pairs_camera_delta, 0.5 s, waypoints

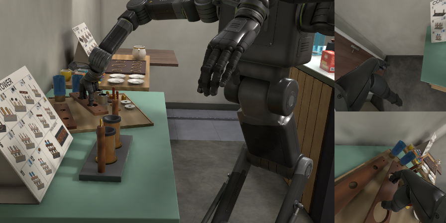R -330 -44 1524, -5 95 32, -54 -29 79, 60, tips 15 10 125, 23 85 126, 7 85 125, -10 42 57, -22 41 52. L 113 -59 775, -4 95 31, 69 -20 70, 96, tips 15 12 123, 21 -106 124, 4 -106 125, -13 -107 122, -28 -104 102. Base. Camera 528, 4 -95 -31

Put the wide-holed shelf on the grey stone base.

R: position x=+36 y=-52 z=-46 rotation rx=+1.0 ry=-21.1 rz=-6.9 grip=-15 thumb thumb_x=+3 thumb_y=+41 thumb_z=-10 index index_x=-1 index_y=-21 index_z=-3 middle middle_x=-1 middle_y=-22 middle_z=-5 ring ring_x=-1 ring_y=+0 ring_z=-1 little little_x=+0 little_y=+1 little_z=-1 | L: position x=+0 y=+0 z=+0 | base forward=+0 left=+0 turn_left=+0.0
